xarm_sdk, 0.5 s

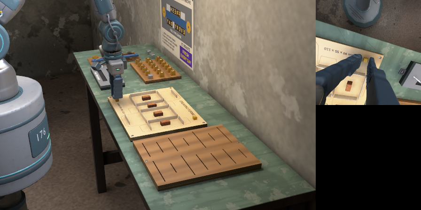R 332 317 25, -2 7 -100, -42 90 8, 19. Base. Camera 680 -1115 651, -12 90 -42, 99 12 -3
arm.set_servo_cartesian([331.9, 317.2, 25.2, 175.5, 0.6, -155.1])
arm.set_gripper_position(175)
base.move(0.0, 0.0, 0.0)

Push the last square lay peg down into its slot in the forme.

arm.set_servo_cartesian([337.4, 306.9, 24.2, 179.6, 0.4, -155.0])
base.move(0.1, -0.1, 0.0)
